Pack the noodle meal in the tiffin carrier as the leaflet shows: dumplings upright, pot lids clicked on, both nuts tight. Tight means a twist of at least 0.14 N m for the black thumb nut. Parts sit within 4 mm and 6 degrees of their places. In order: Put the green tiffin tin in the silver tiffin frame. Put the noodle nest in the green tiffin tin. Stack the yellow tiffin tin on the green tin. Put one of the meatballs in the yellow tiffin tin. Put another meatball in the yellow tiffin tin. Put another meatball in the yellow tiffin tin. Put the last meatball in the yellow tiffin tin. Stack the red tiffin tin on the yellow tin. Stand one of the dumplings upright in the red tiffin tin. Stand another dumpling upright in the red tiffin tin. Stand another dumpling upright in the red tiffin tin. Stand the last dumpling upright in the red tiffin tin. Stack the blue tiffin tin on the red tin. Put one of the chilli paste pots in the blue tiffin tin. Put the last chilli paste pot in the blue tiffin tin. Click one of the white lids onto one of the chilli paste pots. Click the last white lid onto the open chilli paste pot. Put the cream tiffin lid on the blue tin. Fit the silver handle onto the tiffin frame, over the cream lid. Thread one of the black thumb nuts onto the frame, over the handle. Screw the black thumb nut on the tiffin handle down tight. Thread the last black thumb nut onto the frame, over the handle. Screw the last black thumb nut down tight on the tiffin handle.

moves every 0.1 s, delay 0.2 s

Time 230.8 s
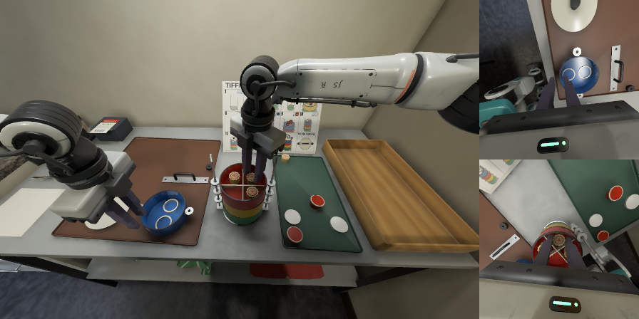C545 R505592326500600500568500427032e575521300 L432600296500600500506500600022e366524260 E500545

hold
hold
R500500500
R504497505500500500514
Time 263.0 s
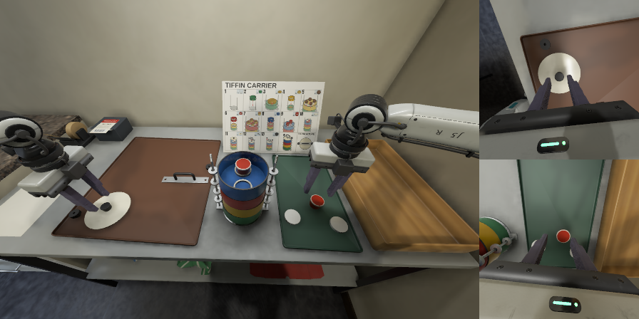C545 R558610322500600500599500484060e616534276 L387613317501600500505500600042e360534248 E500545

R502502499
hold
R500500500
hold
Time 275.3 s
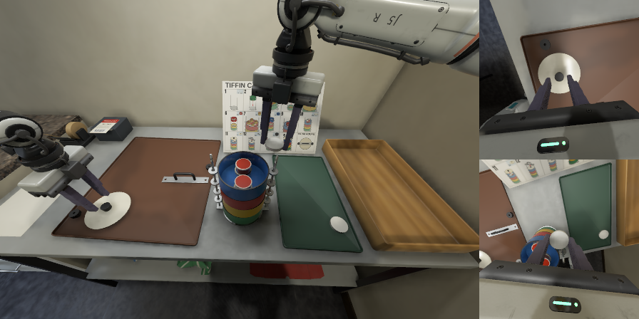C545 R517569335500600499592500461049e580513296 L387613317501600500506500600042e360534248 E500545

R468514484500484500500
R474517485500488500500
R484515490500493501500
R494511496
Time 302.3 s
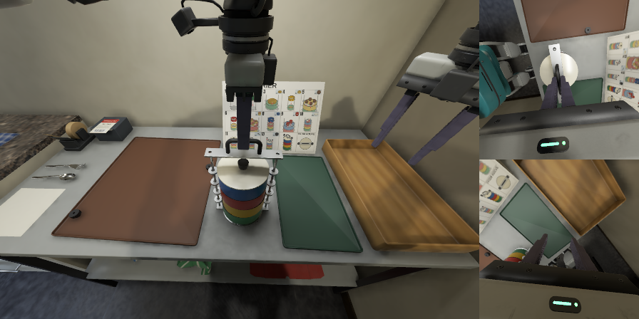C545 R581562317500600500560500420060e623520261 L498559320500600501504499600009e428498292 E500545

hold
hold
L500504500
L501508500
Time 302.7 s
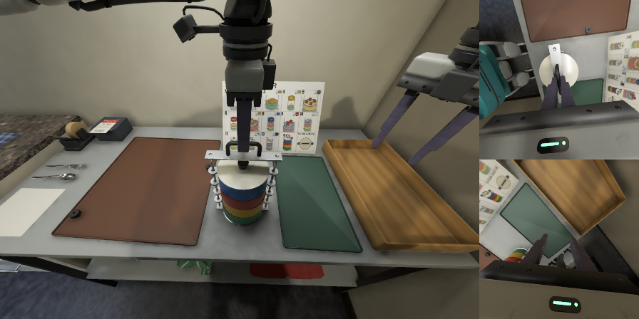C545 R581562317500600500560500420060e623520261 L498560320500600500504500600009e428498293 E500545

L500510500e499501500
L500509499
L500504500
hold
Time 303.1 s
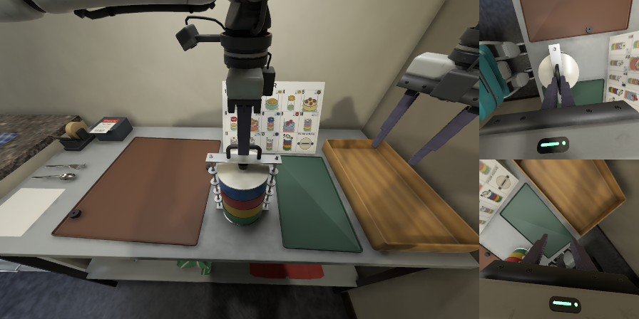C545 R581562317500600500560500420060e623520261 L498564320500600500504500600009e428499293 E500545

L500500500
hold
L500500500500500500510
hold
hold
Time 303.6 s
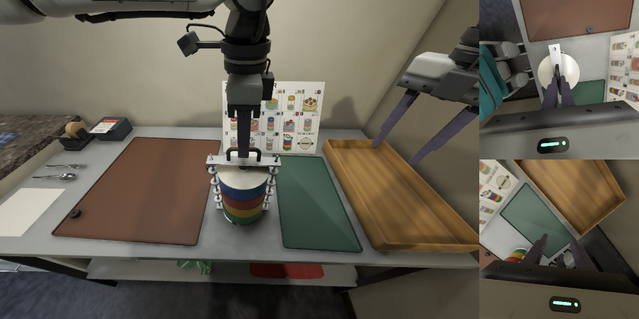C545 R580562317500600500560500420060e623520261 L498565320500600500504500600009e427499293 E500545

hold
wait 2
L500497499
L500485499
L500473500
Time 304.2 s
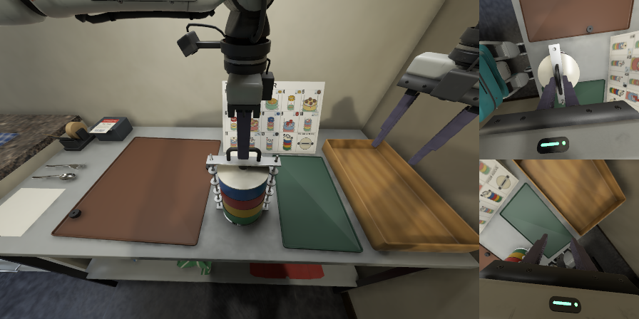C545 R580562317500600500560500420060e623520261 L498565320500600500504500600019e427499293 E500545

L500480500
hold
L500500500
hold
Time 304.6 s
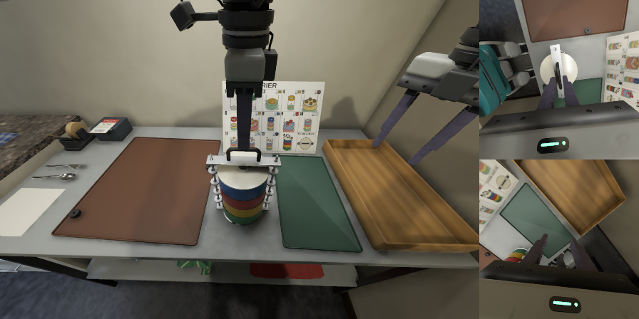C545 R580562317500600500560500420060e623520261 L498557320500600500504500600019e428496292 E500545

L499500502500500500525
L492500512
L484500523
L476501534
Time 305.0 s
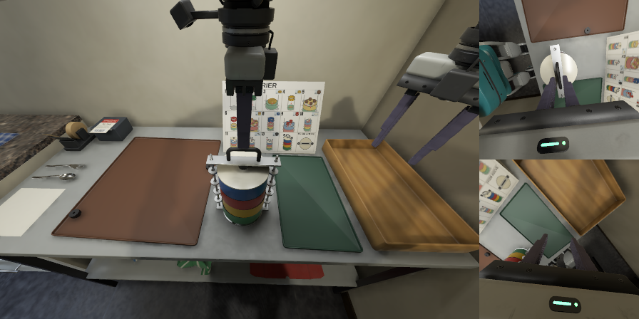C545 R580562317500600500560500420060e623520261 L497557321500600500504500600019e428496292 E500545

L471503542
L470509544
L471519541
L474531534e494516507
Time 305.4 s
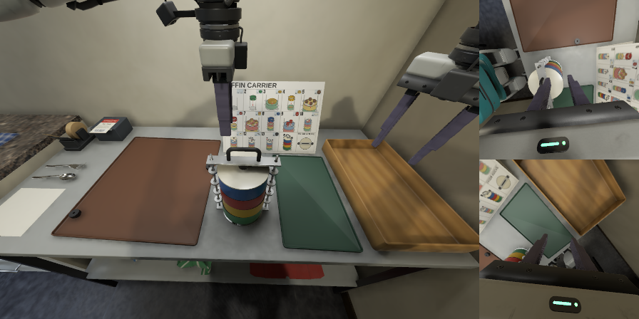C545 R580562317500600500560500420060e623520261 L486558337501600500504500600044e425500294 E500545

L478540527501501500500
L483546521
L486550516
L487552514
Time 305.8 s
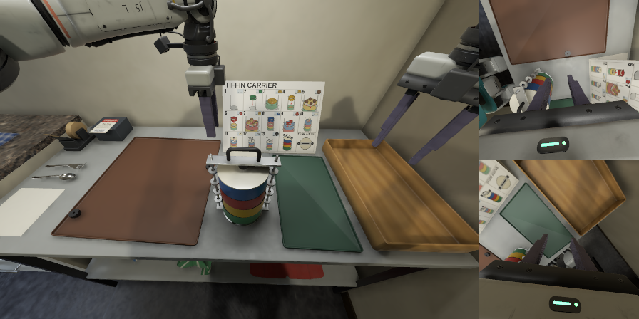C545 R581562317500600500560500420060e623520261 L475572351501600500505500600044e423508297 E500545

L487552514
L487551514
L488549513
L489542511
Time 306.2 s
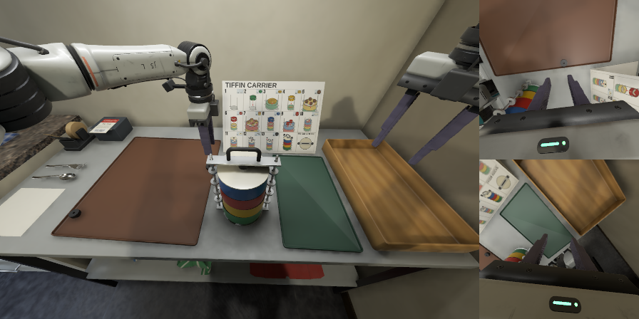C545 R581562317500600500560500420060e623520261 L469596357500600500505500600044e420520301 E500545

L492532508
L495520506
L497512504500501501500
L499506502
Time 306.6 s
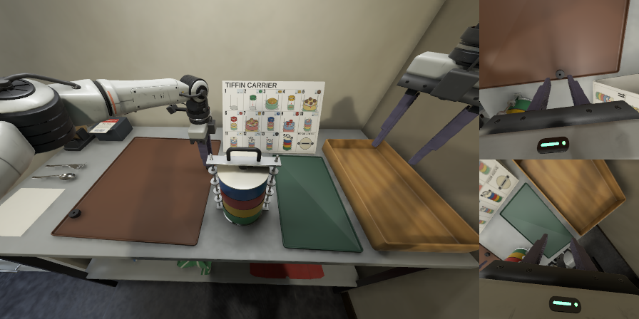C545 R581562317500600500560500420060e623520261 L465613362501600500505500600044e420531303 E500545

L499503500
hold
L500500500
hold
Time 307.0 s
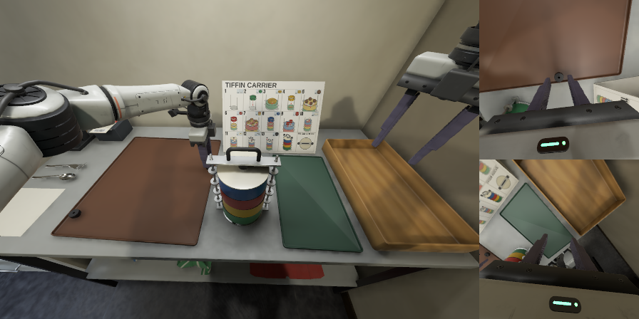C545 R580562317500600500560500420060e623520261 L464615363500600500506500600044e421533303 E500545

hold
L500508500
L501517499
L501519499
L500516500
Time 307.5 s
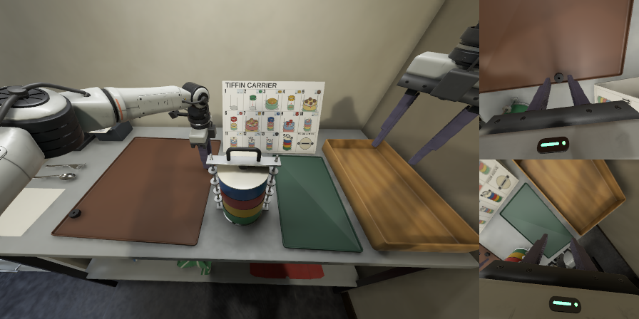C545 R580562317500600500560500420060e623520261 L465618363500600500506500600044e421534303 E500545

L500509501
L500503500
hold
L500500500
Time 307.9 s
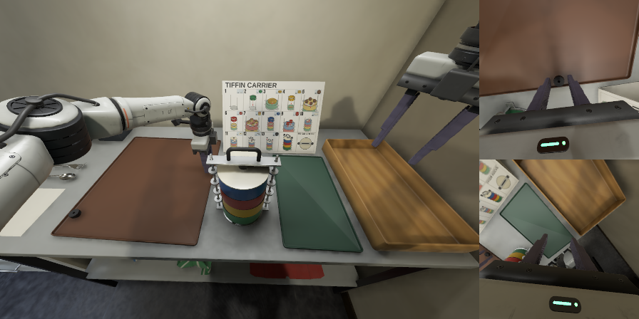C545 R580562317500600500560500420060e623520261 L465624363500600500506500600044e422538304 E500545

L500500501500500500478
hold
hold
hold
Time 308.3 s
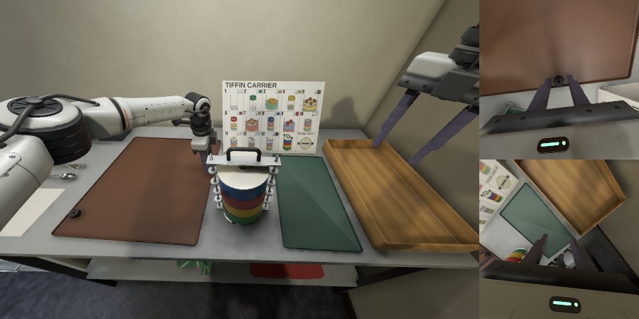C545 R580562317500600500560500420060e623520261 L465624363500600500506500600044e422538304 E500545

hold
hold
L500498500500499500500
L500488500500496500494
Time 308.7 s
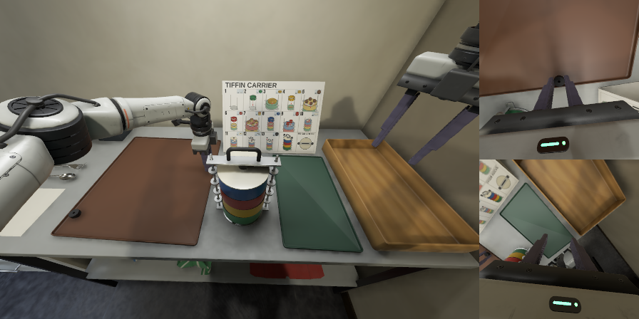C545 R580562317500600500560500420060e623520261 L465624363500600500506500600027e422538304 E500545

L500475500500490500500e497482498
L500462499500478500500
L500454499500466500500
L502455499500461500500
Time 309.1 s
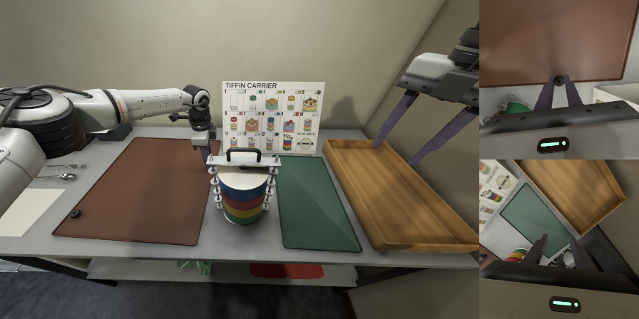C545 R580562317500600500560500420060e623520261 L465616363500600500493500600027e422535303 E500545

L505457498500460500500
L511458496499459500500
L517458494500459500500
L522458493500460500500
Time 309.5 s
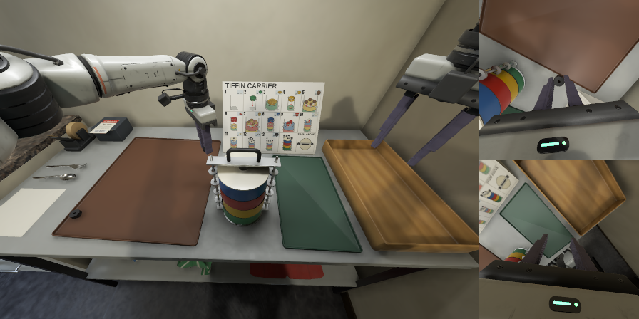C545 R581562317500600500560500420060e623520261 L466596362500600500438500578027e421523302 E500545

L525458491500460500500
L526459490500459500500e524476493
L527461490500459500500
L527464489500460500500
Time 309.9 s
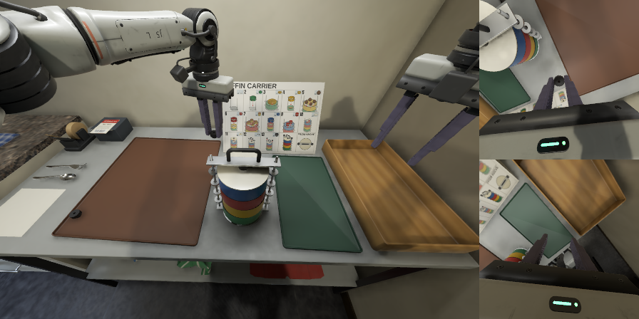C545 R581562317500600500560500420060e623520261 L477577358500600500404500527027e428513300 E500545

L527468486500460500500
L527474482500459500500
L528479478500459499500
L528485474499459499500
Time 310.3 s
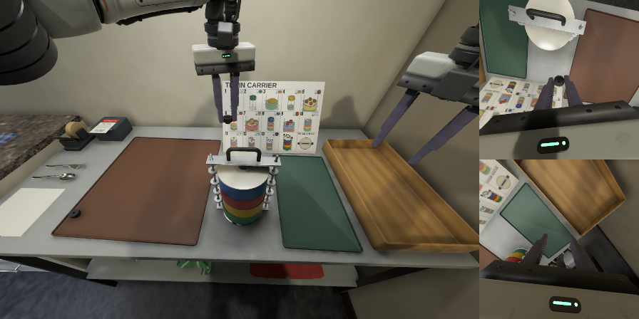C545 R580562317500600500560500420060e623520261 L489561352500600501406500465027e439504296 E500545

L528491470499459500500
L529496466500460500500e509480486
L530499463500460500500
L530500462499459499500
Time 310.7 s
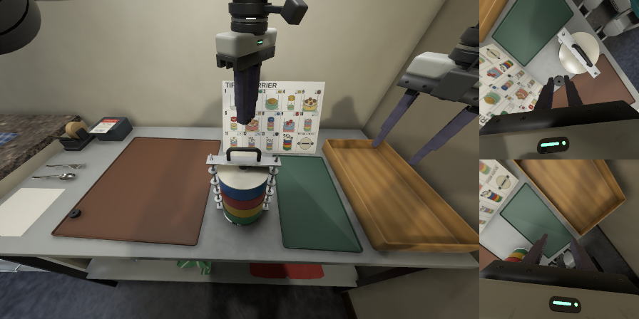C545 R580562317500600500560500420060e623520261 L501556340500600500445500416027e445497292 E500545

L529501463499460499500
L522503472499467500500
L515507481500477500500
L508509490500487499500
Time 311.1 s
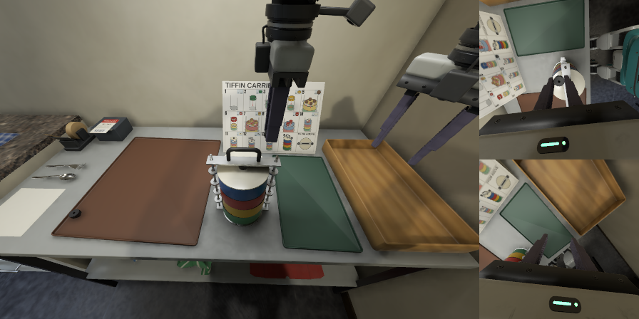C545 R580562317500600500560500420060e623520261 L514556324500600500502500400027e450488284 E500545

L503509495
L501506498
hold
hold
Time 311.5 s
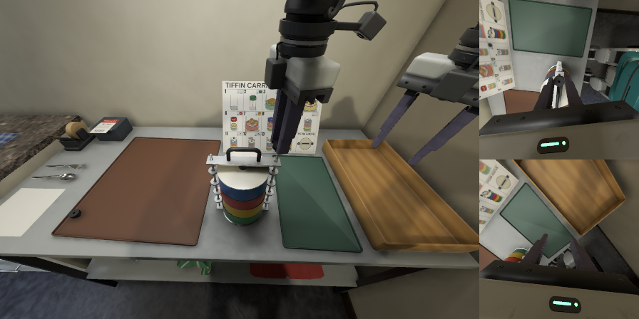C545 R580562317500600500560500420060e623520261 L517560319500600500519500402027e452487282 E500545

L500500501
hold
hold
hold
L500502500
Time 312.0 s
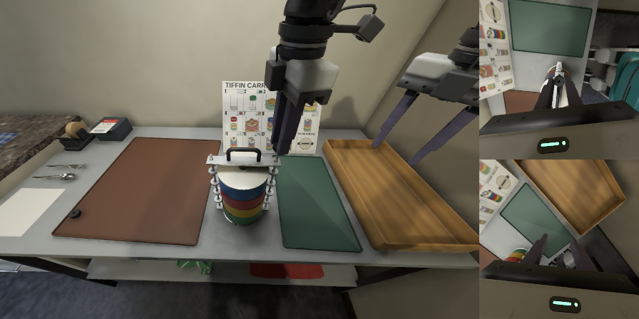C545 R580562317500600500560500420060e623520261 L517560320500600500519500402027e452487282 E500545

L500504500
L500507500
L500508500
L500507500
L500506500
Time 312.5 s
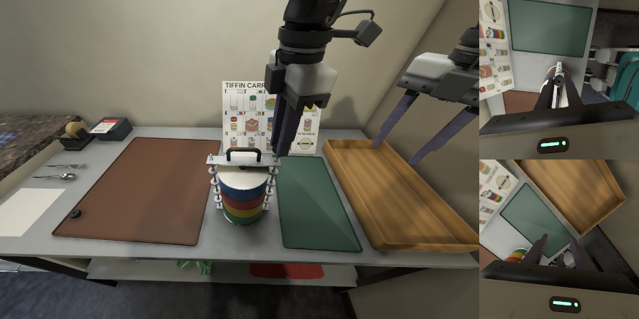C545 R580562317500600500560500420060e623520261 L517562320500600500519500402027e452487283 E500545

L500505500
L500504501
hold
L500501500
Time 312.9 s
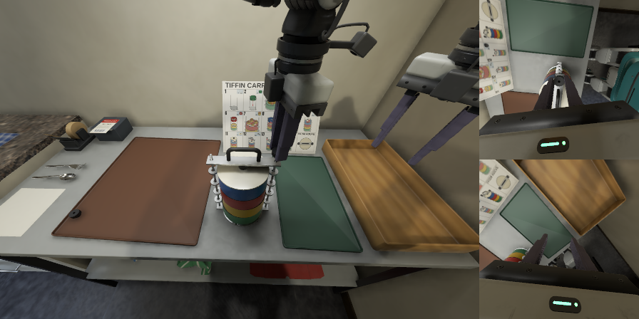C545 R580562317500600500560500420060e623520261 L517565319500600500519500402027e452488283 E500545

hold
hold
L500503500
L500505500
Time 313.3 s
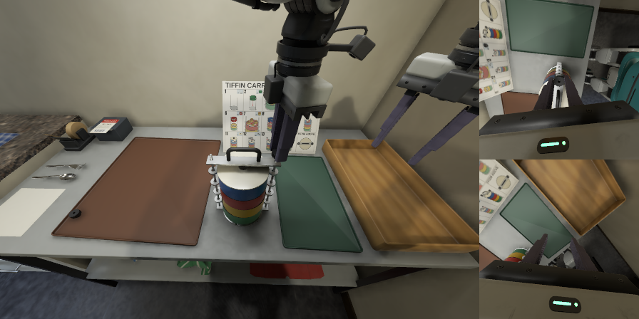C545 R580562317500600500560500420060e623520261 L518565320500600500519500402027e452488284 E500545

L500505500
L500504500
hold
L500501501500504500500
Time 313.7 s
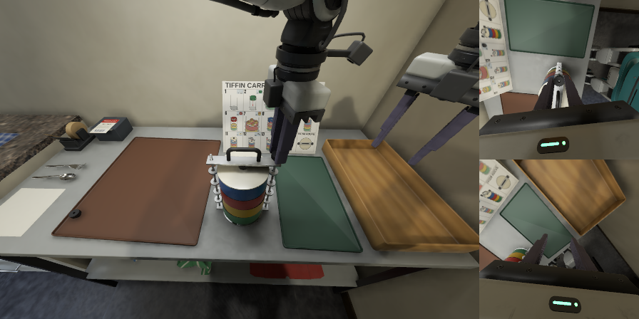C545 R580562317500600500560500420060e623520261 L518567319500600500519500402027e452489284 E500545

L500501501500524500500
L500501501500546500500
L500501501500555500500
L500501501500557500500
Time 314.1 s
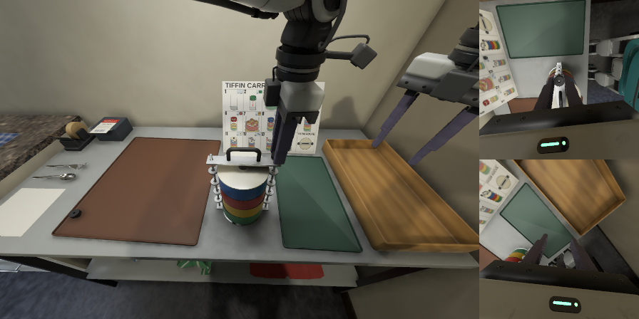C545 R580562317500600500560500420060e623520261 L518567320500600500493500400027e451490285 E500545

L500501501500557500500
L500501501500557500500
L500501501500557500500
L500501501500557500500e497509506
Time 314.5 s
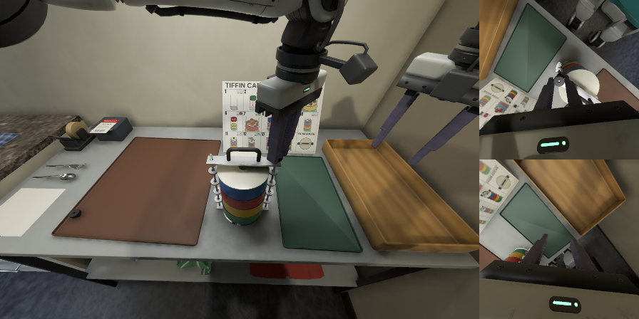C545 R580562317500600500560500420060e623520261 L518567320500600500419500441027e449495290 E500545

L500501501500557500500
L500501501500556500500
L500501501500556500500
L500501501501557500500
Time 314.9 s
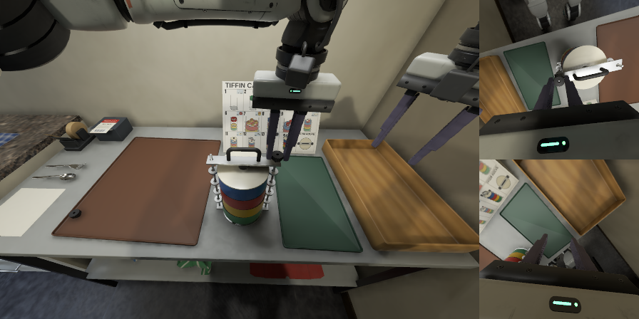C545 R581562317500600500560500420060e623520261 L518567320500600500403500524027e447500293 E500545

L500501501501557500500
L500501501500556500500
L500501501500556500500
L500501501500557500500
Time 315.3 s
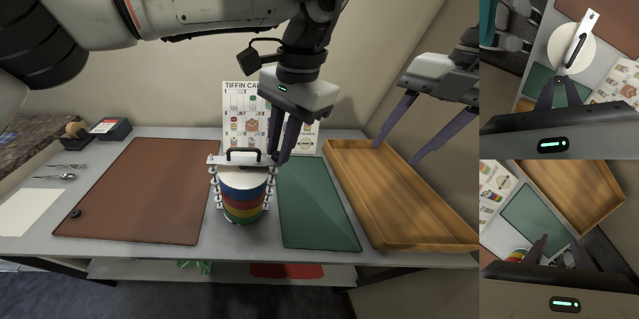C545 R581562317500600500560500420060e623520261 L518567319500600500456500590027e446505296 E500545

L500501501500557500500
L500501501500556500500
L500501501500556500500e500505502
L500501501500556500500
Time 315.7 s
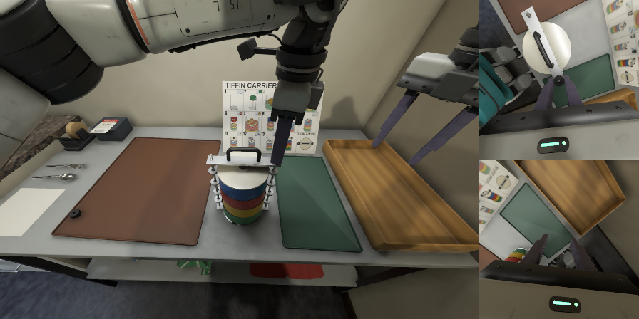C545 R580562317500600500560500420060e623520261 L518567320500600500541500591027e446510298 E500545

L500501501501556500500
L500501501501556500500
L500501501500556500500
L500501501500556500500
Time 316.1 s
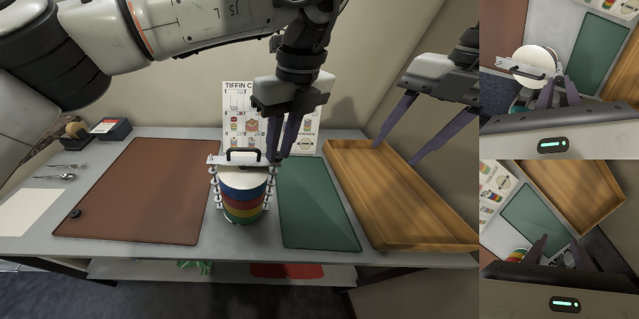C545 R580562317500600500560500420060e623520261 L518567319500600500596500528027e446512299 E500545

L500501501500556500500
L500501501500557500500
L500501501500557500500
L500501501500552500500
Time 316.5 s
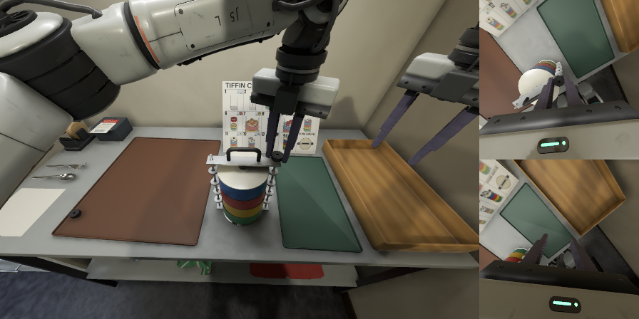C545 R580562317500600500560500420060e623520261 L518567320500600500583500445027e447516300 E500545

L500501501500532500500
L500501501500511500500
hold
hold
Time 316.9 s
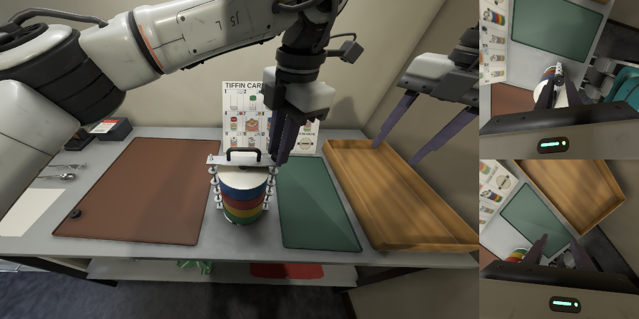C545 R580562317500600500560500420060e623520261 L518567320500600500536500407027e447518301 E500545

L500501501500499500510
L500501501500499500507
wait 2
L500500499500487500500
L500499499500465500500
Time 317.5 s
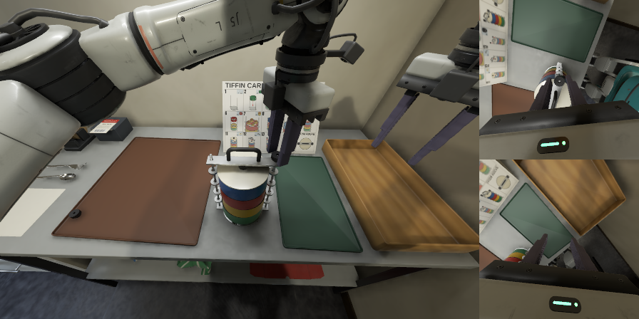C545 R580562317500600500560500420060e623520261 L518568320500600500536500407035e447518301 E500545

L500499500500451500500
L500500500500446500500
L500500500500445500500e499491497
L500500500500446500500
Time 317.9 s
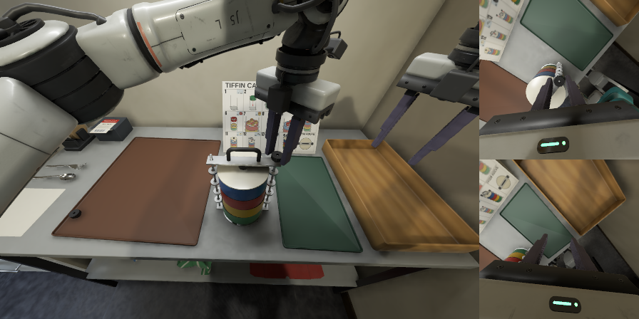C545 R580562317500600500560500420060e623520261 L518568320500600500573500432034e447517301 E500545

L500499500500446500500
L500499500500446499500
L500500500500446499500
L500500500500445500500
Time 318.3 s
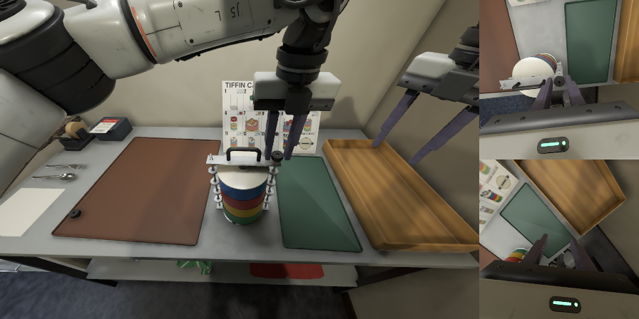C545 R580562317500600500560500420060e623520261 L518567320500600500600500510034e447513299 E500545

L500500500500445500500
L500500500500446500500
L500500500500446500500e499490496
L500500500500446499500
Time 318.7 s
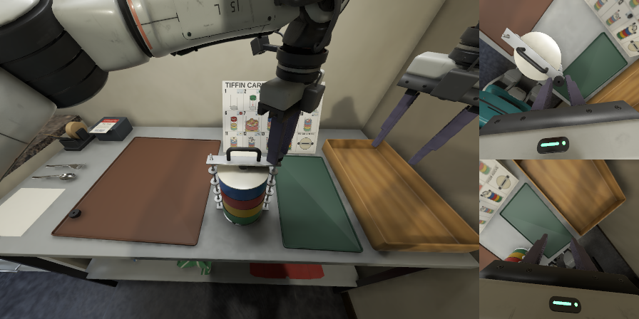C545 R580562317500600500560500420060e623520261 L518567320500600500559500581034e446510298 E500545

L500500500500446499500
L500500500500446500500
L500499500500446500500
L500499500500446500500
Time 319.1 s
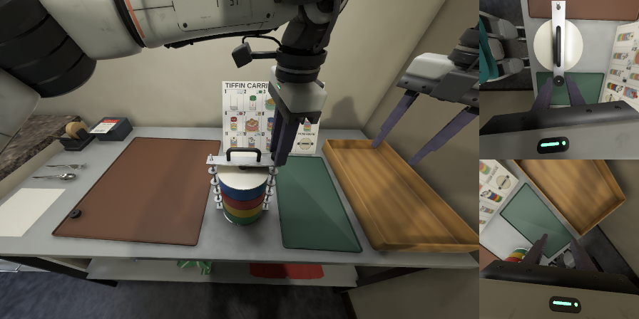C545 R580562317500600500560500420060e623520261 L518568320500600500479500598034e446507297 E500545

L500500500500446500500e501488493
L500500500500445500500
L500500500500445500500
L500500500500446500500
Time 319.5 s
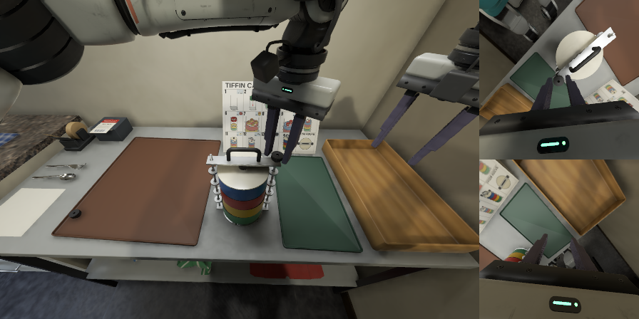C545 R581562317500600500560500420060e623520261 L518567320500600500413500550034e447502295 E500545

L500500500500446500500
L500500500500446500500
L500500499500446500500
L500499500500446500500
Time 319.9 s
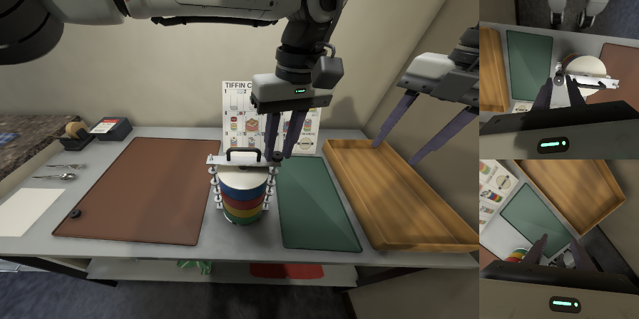C545 R581562317500600500560500420060e623520261 L518567320500600500405500468034e448498292 E500545

L500499500500446500500e506487489
L500500500500446500500
L500500500500451500500
L500500500500461500500
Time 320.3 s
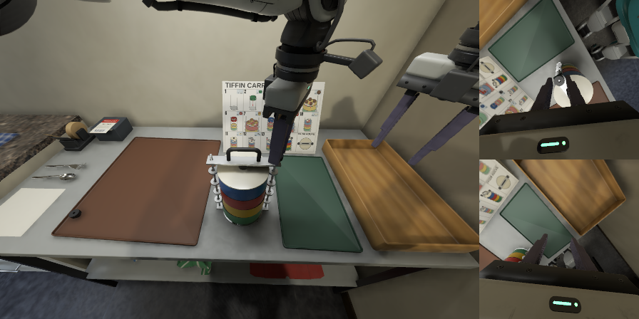C545 R580562317500600500560500420060e623520261 L518567320500600500461500408034e450493288 E500545

L500500500500467500500
L500500499500471500500e511487485
L500500500500483500500e512487484
L500499500500495500500
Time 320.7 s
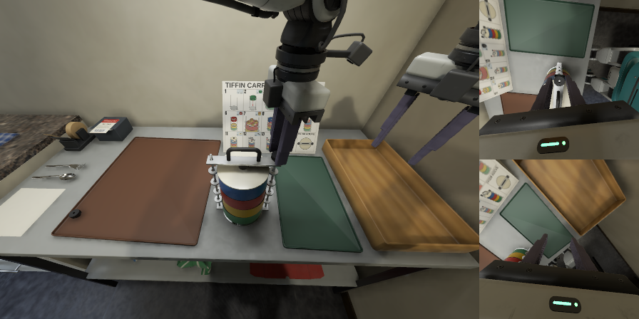C545 R580562317500600500560500420060e623520261 L518567320500600500524500403034e452489284 E500545

hold
hold
L500500500500500500489
hold
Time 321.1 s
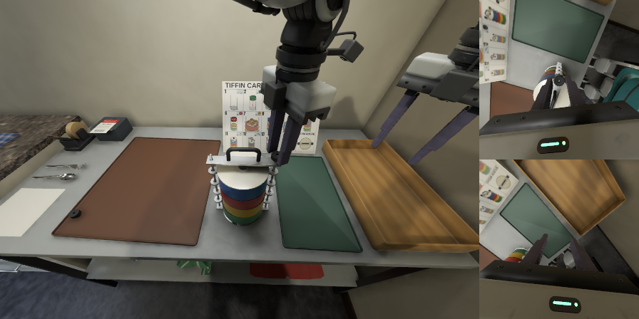C545 R580562317500600500560500420060e623520261 L518567320500600500539500408034e455485280 E500545

hold
hold
hold
hold
L500500501500504500500
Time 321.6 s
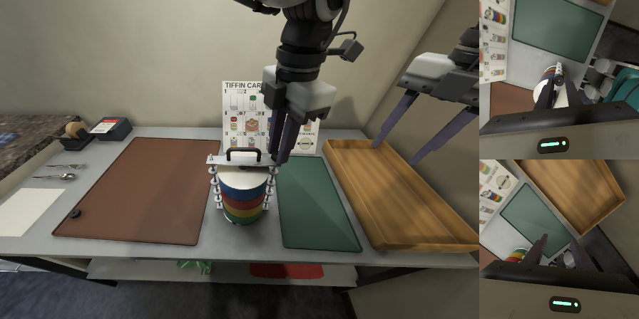C545 R580562317500600500560500420060e623520261 L518567319500600500539500408027e455485280 E500545

L500500500500525500494
L500500500500547500500
L500500500500556500500
L500500500500557500500
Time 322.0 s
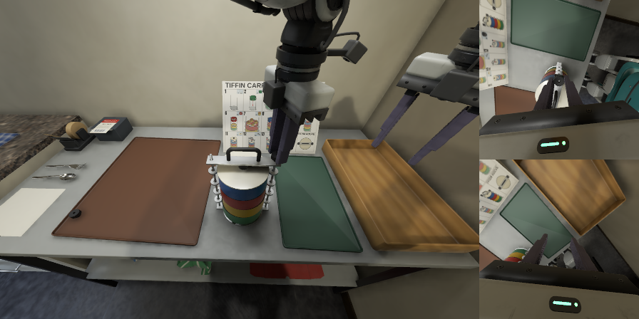C545 R580562317500600500560500420060e623520261 L518567320500600500523500403027e454486281 E500545

L500501500500558500500
L500501501500558500500
L500501500500557500500
L500501500500557500500
